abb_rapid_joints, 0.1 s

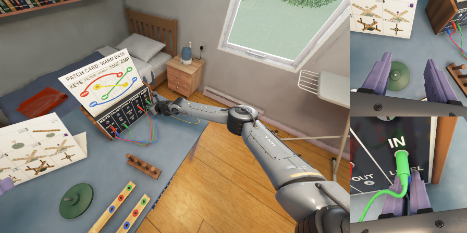R joints 70 29 -90 64 -17 -17 -93, 779 -148 56, 77 29 -57, 35 -94 0, 11. L joints 137 77 -103 133 -81 0 -39, 459 328 355, 64 -8 -77, -12 -99 1, 50. Torso joints 684. Base. Camera 224 -36 688, 51 -29 -81, -49 -87 0
T_ROB_R: MoveAbsJ [70.1,29.3,-89.7,63.8,-16.8,-16.6,-92.6], vmax, fine, tool0;
T_ROB_R: g_MoveTo 11.1;
T_ROB_L: MoveAbsJ [137.2,76.6,-103.2,133.0,-80.7,-0.2,-39.0], vmax, fine, tool0;
T_ROB_L: g_MoveTo 50.2;
Set_torso [683.9];
Set_base [0.0,0.0,0.0];

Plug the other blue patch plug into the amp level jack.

T_ROB_R: MoveAbsJ [69.9,29.3,-89.6,63.9,-16.2,-16.4,-92.7], vmax, fine, tool0;
T_ROB_R: g_MoveTo 0.0;
